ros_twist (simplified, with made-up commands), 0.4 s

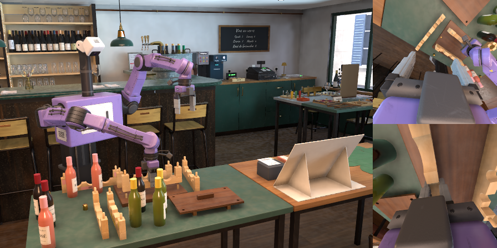R 538 28 872, 0 0 -100, -91 41 0, 24. L 556 242 1199, 0 0 -100, 0 -100 0, 94. Base. Camera 1741 -942 1507, -69 69 -22, 71 70 -2

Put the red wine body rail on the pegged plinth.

right_twist: {linear: {x: 0.001, y: 0.001, z: -0.013}, angular: {x: 0.00, y: 0.00, z: 0.00}}
right_gripper: {position: 0.000}
left_twist: {linear: {x: 0.000, y: 0.000, z: 0.000}, angular: {x: 0.00, y: 0.00, z: 0.00}}
left_gripper: {position: 0.094}
cmd_vel: {linear: {x: 0.000, y: 0.000}, angular: {z: 0.000}}
